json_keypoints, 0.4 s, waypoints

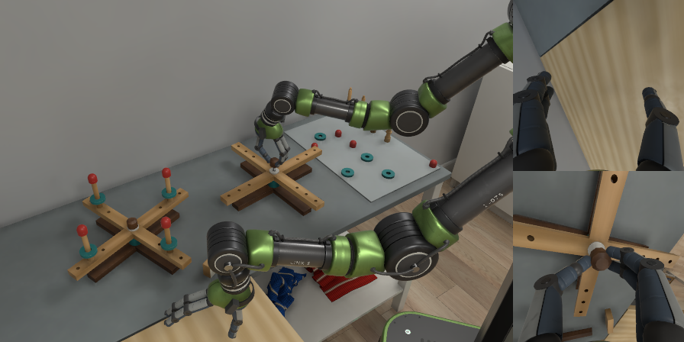R 692 -176 116, -17 4 -98, -96 23 18, 19, tips 0 -17 144, 12 19 146, -12 19 146. L 673 472 151, 49 20 -85, -78 -33 -53, 126, tips 0 75 145, 12 -74 147, -12 -74 147. Base. Camera 398 1017 1033, 22 -76 -62, -96 -29 1
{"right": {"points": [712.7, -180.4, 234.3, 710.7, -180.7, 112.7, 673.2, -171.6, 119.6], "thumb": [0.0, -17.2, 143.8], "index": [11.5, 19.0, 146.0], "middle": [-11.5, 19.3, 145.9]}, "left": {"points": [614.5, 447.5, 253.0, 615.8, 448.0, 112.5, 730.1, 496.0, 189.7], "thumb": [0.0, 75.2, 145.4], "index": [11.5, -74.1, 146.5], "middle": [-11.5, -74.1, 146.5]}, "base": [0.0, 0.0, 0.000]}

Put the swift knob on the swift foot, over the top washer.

{"right": {"points": [714.0, -180.9, 225.2, 703.8, -179.6, 105.1, 680.6, -173.9, 109.6], "thumb": [0.0, 10.9, 129.6], "index": [11.5, -7.9, 134.0], "middle": [-11.5, -7.6, 134.0]}, "left": {"points": [614.5, 447.6, 252.9, 615.8, 448.1, 112.4, 730.2, 496.1, 189.7]}, "base": [0.0, -0.1, 0.000]}
